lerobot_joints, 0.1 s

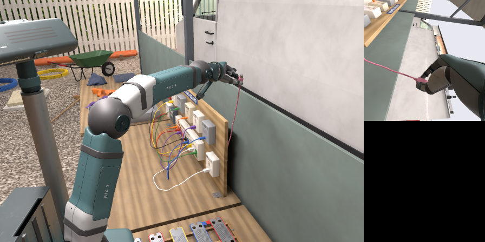R joints -49 15 76 10 -52, 532 523 651, 83 23 -51, -3 93 36, 4, tips 16 33 124, 16 59 125, 6 45 63. Torso joints 677. Base. Camera 305 -545 964, 1 92 -40, 100 -3 -4
{"j1.pos": -49.3, "j2.pos": 15.3, "j3.pos": 75.7, "j4.pos": 10.1, "j5.pos": -52.5, "grip.pos": 4, "thumb_x.pos": 15.8, "thumb_y.pos": 32.9, "thumb_z.pos": 124.1, "index_x.pos": 15.7, "index_y.pos": 59.1, "index_z.pos": 125.2, "middle_x.pos": 6.5, "middle_y.pos": 44.8, "middle_z.pos": 62.7, "t1.pos": 677.2, "forward.pos": 0.0, "left.pos": 0.0, "turn_left.pos": 0.0}

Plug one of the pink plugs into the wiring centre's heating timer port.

{"j1.pos": -49.9, "j2.pos": 15.8, "j3.pos": 69.8, "j4.pos": 12.7, "j5.pos": -55.4, "grip.pos": 0, "thumb_x.pos": 16.1, "thumb_y.pos": 41.4, "thumb_z.pos": 121.6, "index_x.pos": 16.7, "index_y.pos": 50.7, "index_z.pos": 122.4, "middle_x.pos": 6.5, "middle_y.pos": 44.8, "middle_z.pos": 62.6, "t1.pos": 677.2, "forward.pos": 0.0, "left.pos": 0.0, "turn_left.pos": 0.0}
